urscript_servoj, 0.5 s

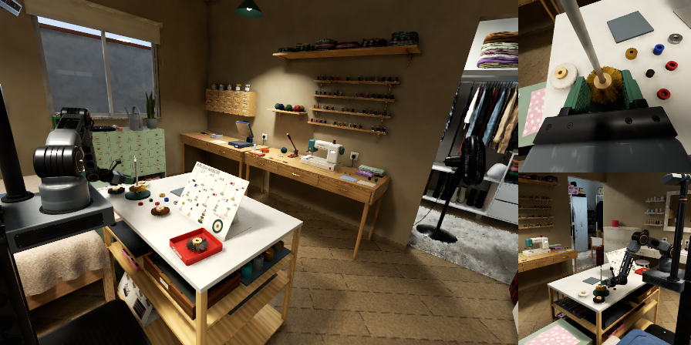R joints -66 61 99 -101 64 -20, 411 386 899, 93 -8 -36, -8 -100 -1, 51. Torso joints 590. Base. Camera -70 -1037 1428, 72 62 -31, 67 -74 8
servoj([-1.1551, 1.0686, 1.7352, -1.7599, 1.1114, -0.3470])
rq_move(116)
set_torso([0.590])
set_base([0.000, 0.000, 0.0000])

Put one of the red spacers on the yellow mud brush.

servoj([-1.0573, 1.0117, 2.0340, -1.9672, 1.1307, -0.0908])
rq_move(124)
set_base([0.000, 0.000, -0.0004])
